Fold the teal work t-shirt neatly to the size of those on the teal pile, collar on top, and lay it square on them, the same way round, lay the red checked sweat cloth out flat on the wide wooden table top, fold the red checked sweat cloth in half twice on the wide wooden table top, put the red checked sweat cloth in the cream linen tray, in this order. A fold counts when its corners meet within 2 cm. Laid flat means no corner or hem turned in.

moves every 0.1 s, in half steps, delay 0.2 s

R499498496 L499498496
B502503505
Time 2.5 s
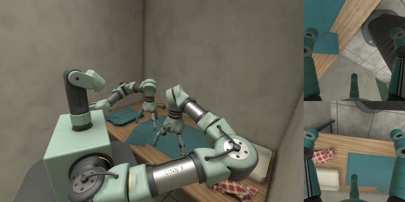C521 R527605382500600500461500592142t500418647i571541647m429541647e553565320 L499614450500600500539500408142t500582647i571459647m429459647e451573497

B508512517
R499498501 L499498501 B515524534
B522536550
B527545563
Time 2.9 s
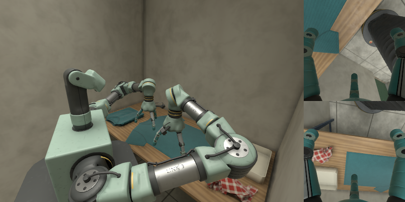C521 R527604385500600501458499591142t500418647i571541647m429541647e554565324 L497613453500600501542501409142t500582647i571459647m429459647e449573499

B531551571
B532552573
B530550571
B526545563
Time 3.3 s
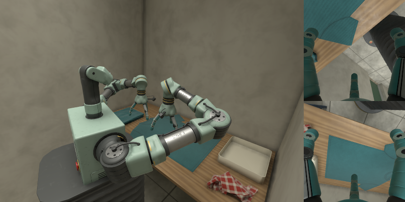C521 R523605426500600499443500582142t500418647i571541647m429541647e560565364 L482614487500600499557500418142t500582647i571459647m429459647e427573519

B521536551
B515525536
B508512519
hold
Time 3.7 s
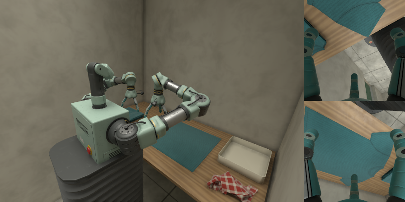C521 R512605459500600499430501572142t500418647i571541647m429541647e559565406 L461614512500600499570499429142t500582647i571459647m429459647e401573536

hold
hold
hold
hold
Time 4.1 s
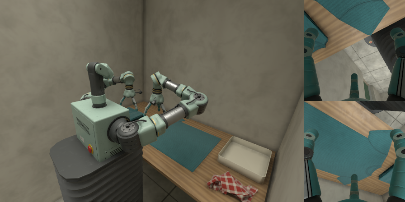C521 R511605460500600500429500570142t500418647i571541647m429541647e559565413 L460613513500600500571500430142t500582647i571459647m429459647e397573539

hold
hold
hold
hold
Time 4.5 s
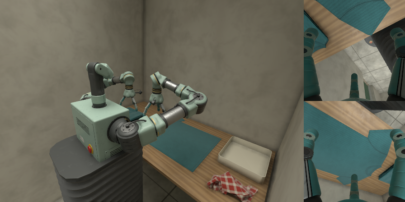C521 R510605462500600499429500570142t500418647i571541647m429541647e558565414 L459614514500600499571499430142t500582647i571459647m429459647e396573539

hold
hold
hold
E495501
